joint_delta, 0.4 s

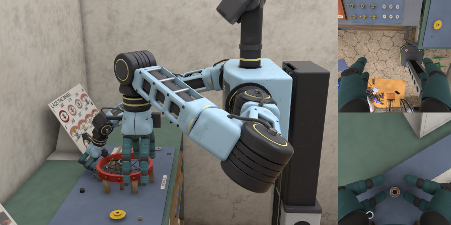R joints 75 28 -103 55 -112 56 -20, 646 -276 22, 32 -19 -93, -51 -86 0, 32, tips 19 -24 109, 19 24 109, -19 24 109, -19 -23 109. L joints 98 88 -71 127 -72 111 -47, 331 340 334, 0 0 -100, 0 -100 0, 112, tips 19 66 131, 19 -66 131, -19 -66 131, -19 66 131. Torso joints 753. Base. Camera 202 1058 683, 8 -95 -30, -100 -8 -2

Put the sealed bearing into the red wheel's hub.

R493494500488499492498498t500503500i500497500m500498500r500502500
